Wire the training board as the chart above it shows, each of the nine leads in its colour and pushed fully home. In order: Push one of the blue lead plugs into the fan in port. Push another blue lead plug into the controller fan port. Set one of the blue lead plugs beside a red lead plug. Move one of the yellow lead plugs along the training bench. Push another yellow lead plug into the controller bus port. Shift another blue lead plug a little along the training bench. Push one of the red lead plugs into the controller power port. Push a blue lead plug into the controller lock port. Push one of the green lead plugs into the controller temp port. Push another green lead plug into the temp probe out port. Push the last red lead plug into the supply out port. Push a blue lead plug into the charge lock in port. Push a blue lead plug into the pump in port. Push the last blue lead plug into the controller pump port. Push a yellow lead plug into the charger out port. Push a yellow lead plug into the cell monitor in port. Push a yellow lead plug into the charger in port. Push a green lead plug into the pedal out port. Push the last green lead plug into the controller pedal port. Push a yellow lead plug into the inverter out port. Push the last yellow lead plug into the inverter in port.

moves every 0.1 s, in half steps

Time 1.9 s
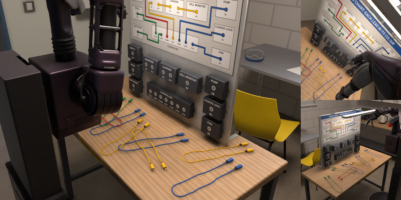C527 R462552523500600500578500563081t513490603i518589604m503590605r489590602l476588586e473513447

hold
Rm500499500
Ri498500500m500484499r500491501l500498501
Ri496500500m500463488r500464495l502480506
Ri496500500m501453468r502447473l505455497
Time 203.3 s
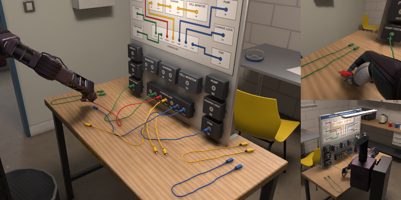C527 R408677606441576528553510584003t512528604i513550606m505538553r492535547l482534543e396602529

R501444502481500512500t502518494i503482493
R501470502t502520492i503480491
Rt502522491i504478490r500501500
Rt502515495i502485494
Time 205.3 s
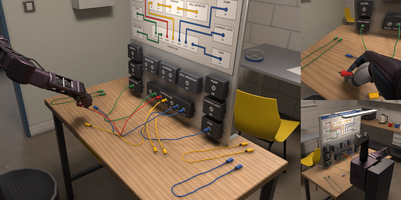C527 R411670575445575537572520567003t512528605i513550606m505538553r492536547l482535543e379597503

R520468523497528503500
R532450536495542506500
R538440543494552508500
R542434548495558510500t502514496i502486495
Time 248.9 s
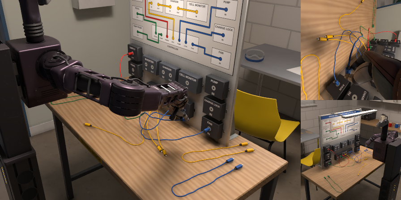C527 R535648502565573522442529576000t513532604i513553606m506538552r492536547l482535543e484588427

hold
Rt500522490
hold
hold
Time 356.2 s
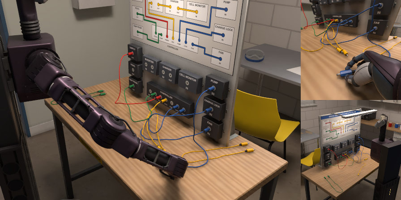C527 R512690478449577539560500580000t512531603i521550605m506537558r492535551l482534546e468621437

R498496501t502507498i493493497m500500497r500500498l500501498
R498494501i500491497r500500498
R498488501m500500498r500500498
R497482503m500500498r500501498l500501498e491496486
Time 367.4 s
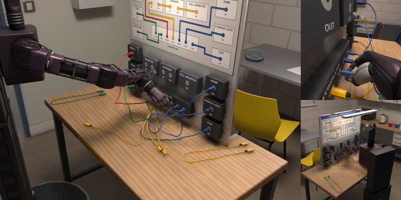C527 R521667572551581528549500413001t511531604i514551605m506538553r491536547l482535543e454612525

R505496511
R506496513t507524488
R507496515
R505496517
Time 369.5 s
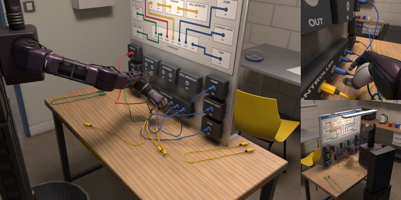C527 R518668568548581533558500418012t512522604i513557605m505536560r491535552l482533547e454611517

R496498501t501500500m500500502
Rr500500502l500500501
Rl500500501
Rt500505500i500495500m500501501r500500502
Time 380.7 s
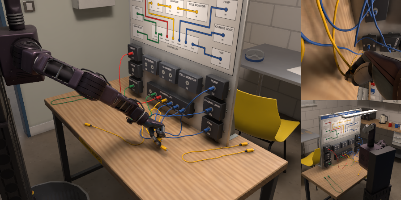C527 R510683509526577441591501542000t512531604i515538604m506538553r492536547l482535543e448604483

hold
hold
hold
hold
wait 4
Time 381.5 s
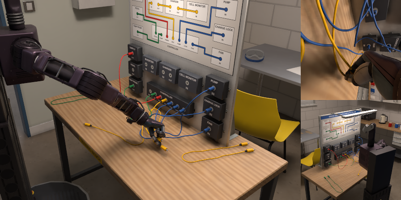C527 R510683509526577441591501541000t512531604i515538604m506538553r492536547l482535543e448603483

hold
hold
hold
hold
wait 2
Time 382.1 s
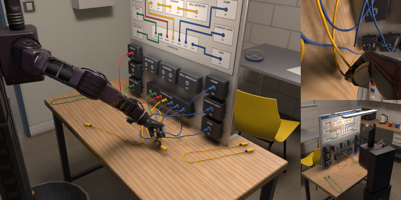C527 R510683509526577441591501541000t512531604i515538604m506538553r492536547l482535543e448603483

hold
hold
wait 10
Rt502515495i503485493
Rt502511497i502490495
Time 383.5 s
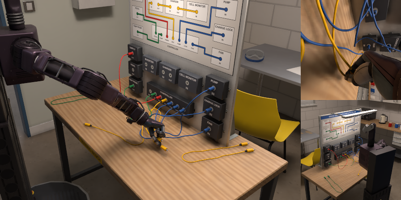C527 R510683509526577441591501541000t512531604i515538604m506538553r492536547l482535543e448603483

Rt501507498i501495498m500500501r500500501l500500501
Rt501499499i499509501m500500502
Rt501491500i498521503m500499505r500497505l501498504
Rt501489500i498520501m500499508r500498506l501498506
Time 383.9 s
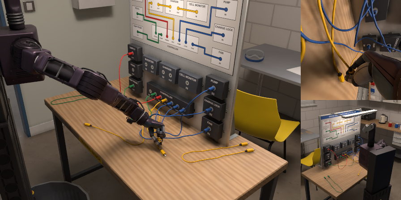C527 R510683509526577441591501541000t512528604i514545605m506537555r492535549l482535544e448603483

Rr500499505
Rm500500504r500500503
Rr500500502
R499498503l500500501
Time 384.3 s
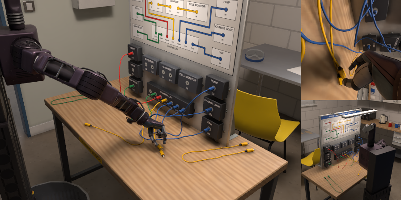C527 R510683509526577441591501542015t513520604i513558605m506537562r492534555l482533549e448603483

R496484508499500503500
R494466514496500508500
R490466522495500510500
R487480527497500509500
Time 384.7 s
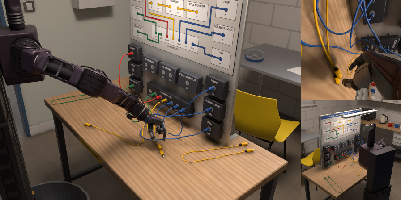C527 R510678511523577440591505542016t513520604i513559605m506537562r492534555l482533550e449601483

R489492520497500505500
hold
R497498503
hold
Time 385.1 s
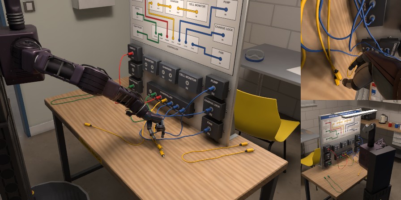C527 R508677513522576439591507541016t513520604i513559605m506537562r492534555l482533550e449600484

hold
R501514496501500497500
R505530488502500493500
R505546482503500491500
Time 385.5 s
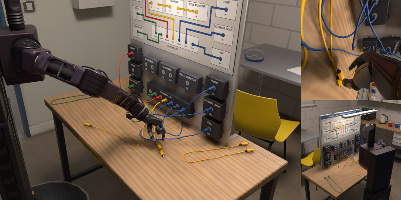C527 R509681512524576440591505541016t513520604i513559605m506537562r492534555l482533550e449602484

R504550480505500490500
R503544484e499526511
R503532491
R501516497499500498500
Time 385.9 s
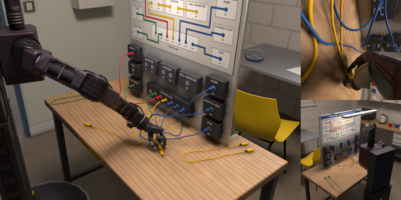C527 R510689509526577441591501541016t513520604i513559605m506537562r492534555l482533550e449607486

hold
hold
hold
R506500494t500504500i500496500
R513500488
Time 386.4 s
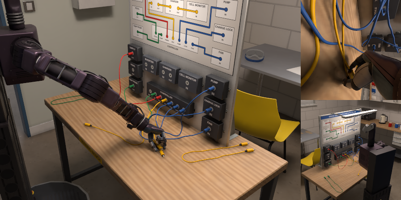C527 R511690509526576441591500541014t513520604i513558605m506537562r492534555l482533550e448608486

R510500491
Rt500503500i500496500
Rt500503500
Ri500496500
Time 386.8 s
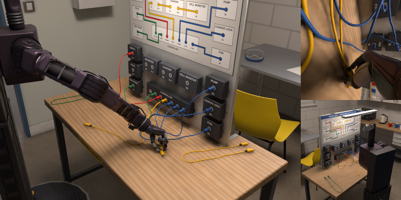C527 R512690507526576441591500541008t513524604i513553605m506537562r492534555l482533550e448608486

Rt500503500i500496500
Rt500503500i501496500
Rt500504500i501495500
R498498501t500504500i501495500
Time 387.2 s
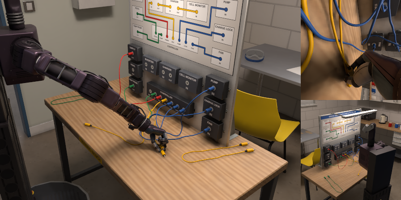C527 R512690507526576441591500541003t513528604i513550606m506537562r492534555l482533550e448608486

R498496501t500504500i501494500
R498494501t500504500i501494499
R500488500t500501500i500496499
R498480501t501510497i502488496m500500499r500500499l500500499
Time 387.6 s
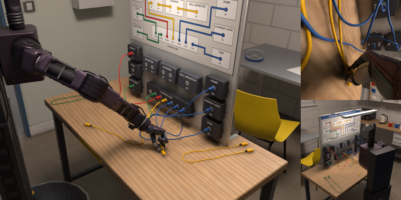C527 R512689507526576441591500541000t513529605i514546606m506537562r492534555l482533550e448607486

R499468503t502519492i504480491m500500497r500500497l500500498
R499462503t503525489i505475487
R498472501m500500497l501500498
R498488501m500500497r500500498l501500498
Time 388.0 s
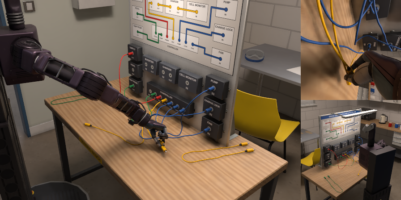C527 R512683507526576441591500541000t513531604i514544605m506537559r492534553l482533548e448604483

Rr500500498
Rm500500497r500500498l500500498
hold
R500500494m500500498r500500498l500500498
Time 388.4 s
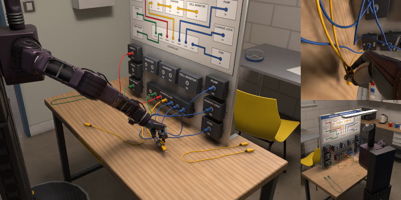C527 R512683507526576441591500541000t513531604i514544605m506537555r492534550l482533546e448604483

R503502482
R505506469m500501498r500501498l500501498
R504506465
R502508466
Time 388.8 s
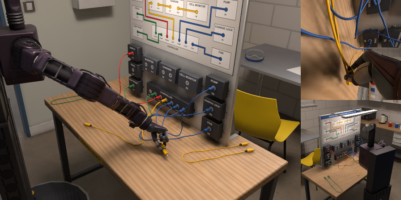C527 R514684501526576441591500541000t513531604i514544605m506538553r492535548l482534543e447604481

R498506465
R492508467r499501499l500501499
R484508469e490496482
R475506474
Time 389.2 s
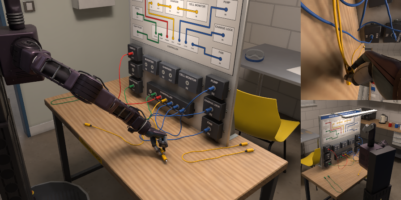C527 R512686495526576441591500541000t513531604i514544605m506538553r491535547l482535543e445604478

R471504480
R467506483
R468508485
R474504491
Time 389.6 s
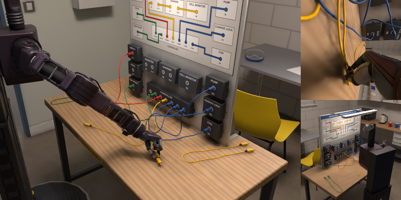C527 R506688491526576441591500541000t513531604i514544605m506538553r491535547l482535543e442604474

R486502496
hold
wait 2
Ri505477488r500501500
Rt501518493i503483492m500499502r500500501l500500501
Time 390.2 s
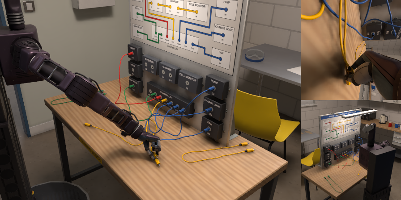C527 R505688491526576441591500541000t513531604i514544605m506538553r491536547l482535543e441604473

Rt500507498i501495498m500500505r500499503l501498504
Rt499500500i499504500m500499508r500499505l500499505
Rt500499500i499505500m500499507r500499504l501498505
Ri499504499
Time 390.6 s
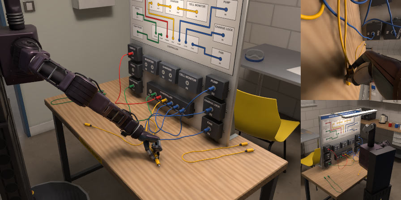C527 R505688491526576441591500541000t513530605i513548606m506536561r491534552l482534548e441604473

Rt500499500i500503499r500500502l500499502
Ri500501500
Rr500500502l500500501
Rt500504499i500498500
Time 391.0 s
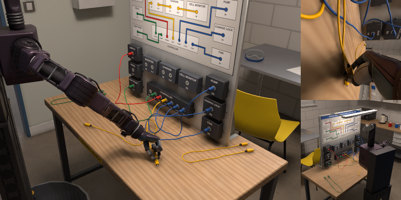C527 R505688491526576441591500541001t513529604i513550605m506536562r491534554l482533549e441604473

Rt500508498i501493498m500500498r500500499l501501499
Rt501511497i502491497m500500497r500500498l501500498
R498496501t500504499i500497499r500500498l501500498
R499490503t499497501i499504501m500500497r500500498l500500498
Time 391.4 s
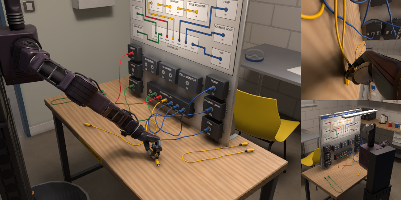C527 R505688491526576441591500541000t513536603i514545604m506536559r491534553l482533548e441604473

R499482503m500500499r500500499l500501499
R502478506t500495501m500500501r500500501l500500501
R506476506r500500502
R511478509t500498500m500500502
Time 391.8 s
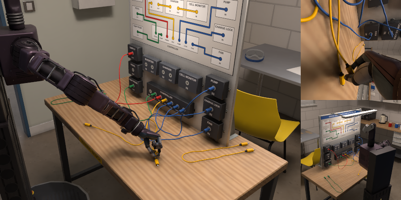C527 R506685492526576441591500541000t513531604i513549605m506536559r491534553l482533548e441602472

R509482510
R507488508t500503499i500497499
Rt501505499i501496499m500500499r500500499l500500499
Rt501506498i501494498m500500498r500500498l500500498
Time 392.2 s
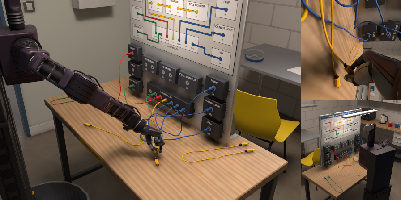C527 R508682493526576441591500541000t513531604i513548605m506536560r492534553l482533548e442601472

Rt500506499i500496499m500500497
Rt500502500i500499500r500500498l501501498
hold
R501500502t500501500r500501499l500501499
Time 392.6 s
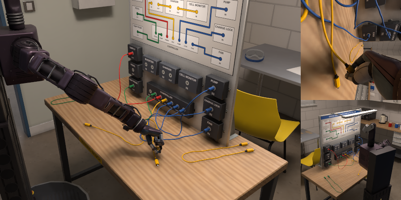C527 R508682493526576441591500541000t513534604i514546604m506536558r492534551l482534546e442601472

R511502507
R523504514t500501500i500501500l500500501
R531508518m500500501r500500501
R533512519t500498500r500499502e519508534
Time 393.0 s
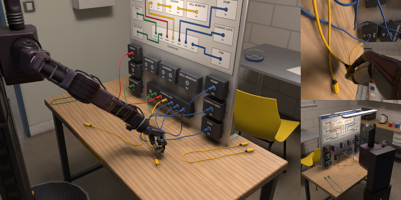C527 R512683495526577441591501541000t513535604i514547604m506536558r492535551l482534546e444603475

R531516518t500496500m500500502l500499501e520512538
R526520517i500501500l500499501e518516536
R521526514i500501501r500500501l500500501
R516524510t500501500i500499500r500500501
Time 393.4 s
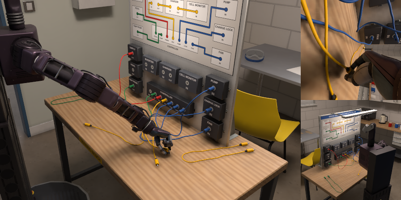C527 R517687498526576441591501541000t513531604i514548605m506536560r492534553l482533548e447606483

R508514506t500503499i500497499
R501504504m500500499r500500499l501500499
Rt500505499m500500498
Rr500501498
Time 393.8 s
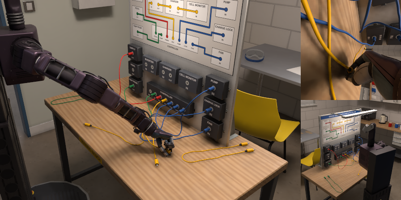C527 R519690499526576441591500541000t513534603i514546604m506536559r492534552l482533547e448608485

Rt500503500
Rt500501500
Rt500499500i500499500m500500501r500499501
Rt500497500i500502500
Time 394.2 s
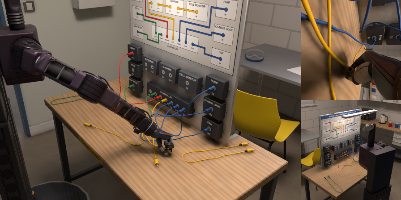C527 R519690499526576441591500541000t513534604i514546604m506536558r492535552l482533547e448608485

Rt500495500i499504500
Rt500488500i499512500m500500501r500500501l500500501
Rt500487501i499512501m500500502r500500502
Ri500509501l500500501
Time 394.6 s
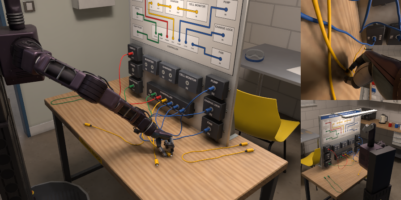C527 R519690499526576441591500541010t513524604i513556605m506536560r492534553l482533548e448608485

Rt500494501i500504501m499500502r500500502l500500501
Rt500497500i500502500m499500502l500500501
Rl500500501
Rl500500501
hold
Rl500500501
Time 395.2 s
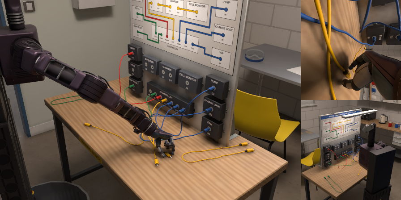C527 R519689499526576441591500541018t512518604i513561605m505536562r492534555l482533550e448608485

hold
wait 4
R498490501
R499476498
R501464496
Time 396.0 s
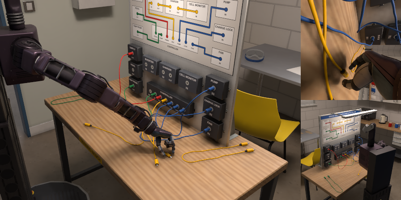C527 R519687498526576441591500541018t512518604i513561605m505536562r492534555l482533550e448606484

R504458492
R507458489
R508462487
R507472489
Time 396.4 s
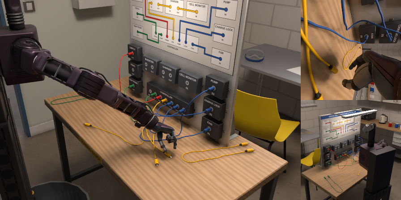C527 R520679496526576441591500541018t512518604i513561605m505536562r492534555l482533550e447602480

R505484494
hold
hold
hold
R490494509499490503500t500503500i500498500
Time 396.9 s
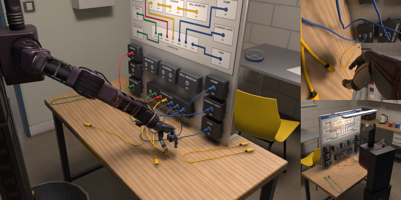C527 R521678496526576441591500541018t512518604i513561605m505536562r492534555l482533550e447601480

R482490516498478507500t501510498i501491498m500500499r500500499l500500499
R474486523495468510500t500504500i500497500m501500500r500500501l501500500e492472480
R470488526493462511500t501511498i501490498m500500498r500500499l501500499
R474496525495466506500t500496501i499503501m500500501r500500501l500500501
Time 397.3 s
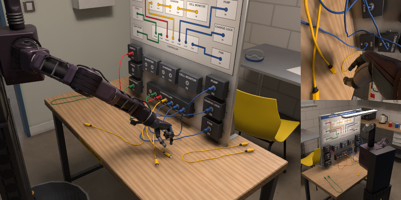C527 R517676499533576444581507558008t513525604i513555604m506536561r492534555l482533550e445597476

R479504519499476503500
R487506510502486499500
hold
hold
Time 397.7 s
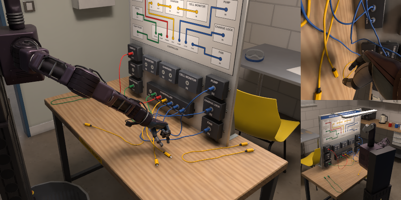C527 R515677502539576449574507567014t513521604i513558605m505536563r492534556l482533550e444597474

hold
R505512496501500497500
R510530491505500494500
R512544486506500492500
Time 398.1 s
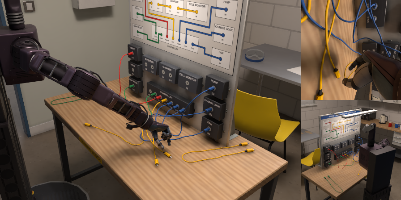C527 R516680501540577450574505567014t513520604i513558605m505536563r492534556l482533550e444599474

R514550485506500492500
R511544488505500494500
R505534494
R501518496
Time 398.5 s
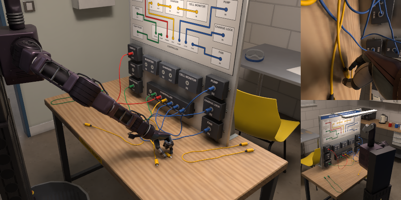C527 R518689498543577452574500567014t513520604i513558605m505536563r492534556l482533550e443607477

hold
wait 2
Rt500505500i500496500
hold
Rt500505500i500496500
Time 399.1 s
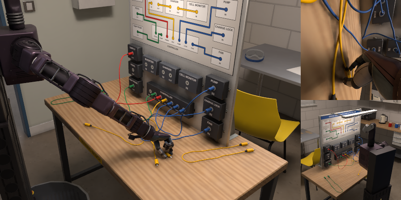C527 R518690498543577452574500567011t513523604i513556605m505536563r492534556l482533550e443608477

Rt500504500i500496500
Rt499504500i500496500
Rt500504500i501495500
Ri501495500
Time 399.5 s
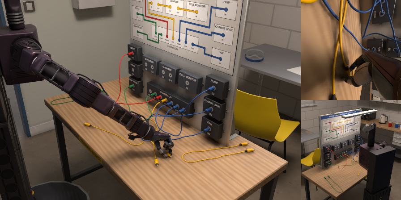C527 R518690498543577452574500567004t512527605i513552606m505536563r492534556l482533550e443607477

Rt501505498i501495498l500500499
Rt502514495i502487495m500500498r500500498l500500498
Rt502522490i503480490m500500497l501500498
Rt503523490i504479490r500500497l501500498
